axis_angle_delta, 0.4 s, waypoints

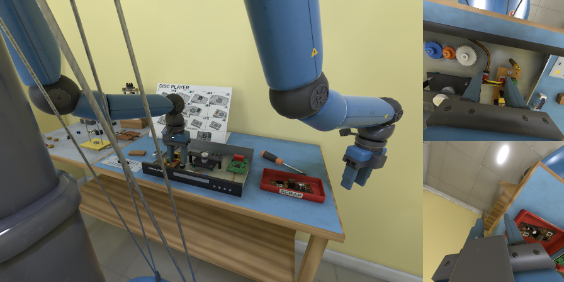R 405 -547 72, 0 0 -100, -62 78 0, 46. L 380 50 39, 0 0 -100, 0 100 0, 47. Base. Camera -198 -301 436, 85 31 -43, 35 -94 1

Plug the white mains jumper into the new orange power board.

right position: 0.0 0.0 0.0
left position: 0.0 0.0 0.3; rotation: 0.34 0.91 0.25 0.2; gripper: 6.2
base: 0.0 0.0 0.0
